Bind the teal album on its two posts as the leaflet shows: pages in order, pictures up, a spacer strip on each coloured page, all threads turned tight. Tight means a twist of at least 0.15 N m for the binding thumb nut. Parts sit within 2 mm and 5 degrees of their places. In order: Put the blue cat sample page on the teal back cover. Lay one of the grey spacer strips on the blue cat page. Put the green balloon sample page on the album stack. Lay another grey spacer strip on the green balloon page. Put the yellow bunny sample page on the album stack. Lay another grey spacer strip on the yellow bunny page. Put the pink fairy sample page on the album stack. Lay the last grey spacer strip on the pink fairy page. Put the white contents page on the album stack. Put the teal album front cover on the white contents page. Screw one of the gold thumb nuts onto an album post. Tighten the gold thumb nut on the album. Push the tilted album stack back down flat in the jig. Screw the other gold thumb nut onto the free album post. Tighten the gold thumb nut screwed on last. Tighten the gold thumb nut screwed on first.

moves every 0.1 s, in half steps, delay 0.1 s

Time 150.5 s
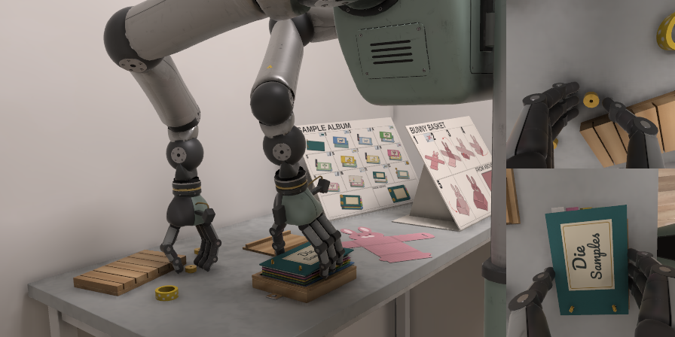C508 R520580513515596523574505433104t500437645i523560647m500559647r477558646e521467552 L462588536500600500415500447035t500527645i523474646m500475647r477475646e456478473

Rt500499500i500501500m500501500r500501500
hold
R503500500t500499500i500501499m500501499r500501499
R503498500t500499500i500501500m500501500r500502500
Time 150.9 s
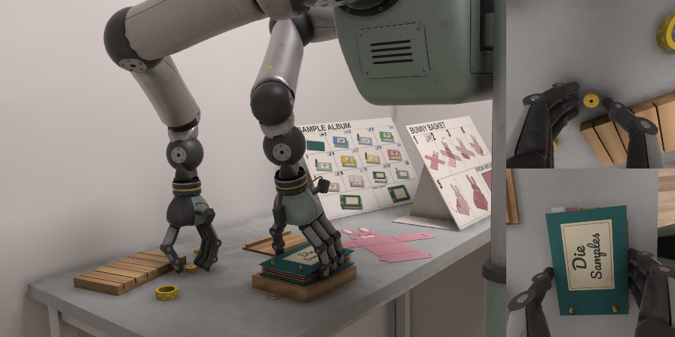C508 R520580513515596523574505433108t500435645i523561647m500560647r477559646e521467552 L462588536500600500415500447035t500527645i523474646m500475647r477475646e456478473

R503486500t500495500i500505500m500505500r500506500
R501474499t500493500i500508500m500508500r500511500
R500470500m500508500
R501472501t500497500r500505500
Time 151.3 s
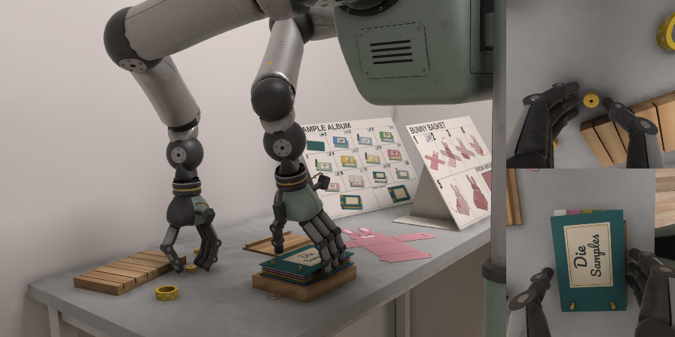C508 R520578513515596523574505433117t500431645i523566646m500565646r477565646e522465552 L462588536500600500415500447035t500527645i523474646m500475647r477475646e456478473

R503482500
hold
hold
hold
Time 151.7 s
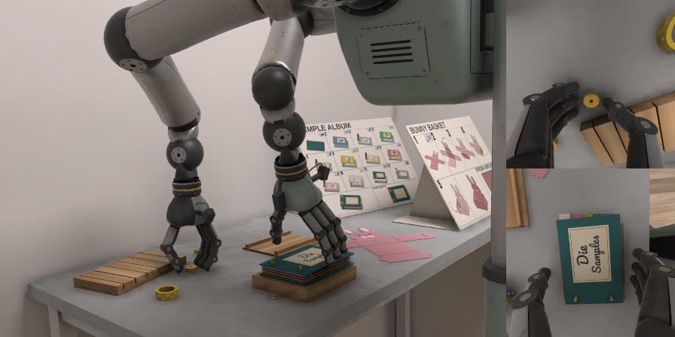C508 R520574513515596523574505433125t500428645i523570646m500570646r477570646e522462553 L462588536500600500415500447035t500527645i523474646m500475647r477475646e456478473

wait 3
R503486500t500504500i500496500m500496500r500496500 L501500499t500497500i500503500m500504500r500503500
R500470506t500507500i500492500m500492500r500492500 L501502499t500493500i500506500m500507500r500507500
R496460531501490504500t500510500i500489500m500490500r500489500e511446520 L503502497t500490500i500510500m500505500r500506500
R491460561501480510500t500510500i500489500m500489500r500489500e523432536 Lt500495500i500504500m500505500r500505500
